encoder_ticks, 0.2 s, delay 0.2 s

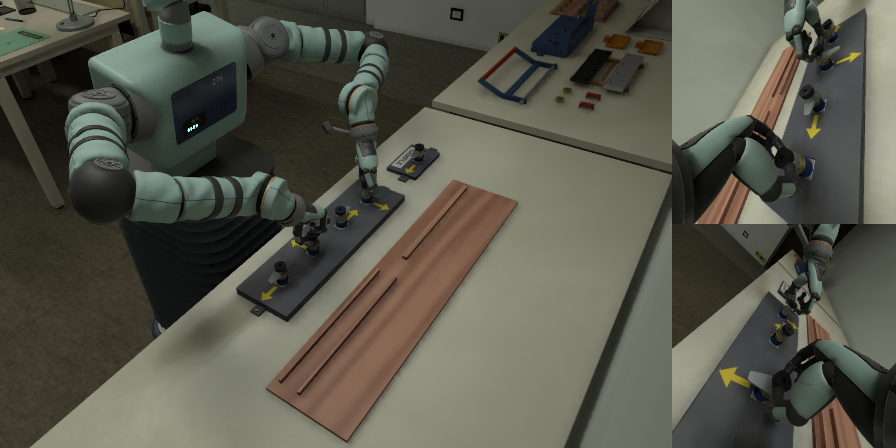R joints 101 59 -103 119 83 -28 22, 439 -50 47, 0 2 -100, 29 96 2, 10, tips 15 23 91, 15 53 92, 5 38 53. L joints 48 70 -47 133 70 -69 55, 436 161 47, 1 -2 -100, -78 62 -1, 11, tips 15 -23 90, 14 -55 92, 5 -37 55. Torso joints 181. Base. Camera 991 -681 795, -47 60 -65, 81 58 -5
3192,2719,880,3398,2996,1727,2297,10,15,23,91,15,53,92,5,38,53,2599,2845,1513,3558,2845,1263,2678,11,15,-23,90,14,-55,92,5,-37,55,181,0,0,2048

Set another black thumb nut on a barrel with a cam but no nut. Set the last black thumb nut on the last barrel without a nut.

3186,2718,880,3398,2986,1727,2301,0,15,28,88,16,47,89,6,37,53,2594,2843,1511,3556,2837,1266,2676,8,15,-25,89,15,-51,90,5,-37,55,181,0,0,2048
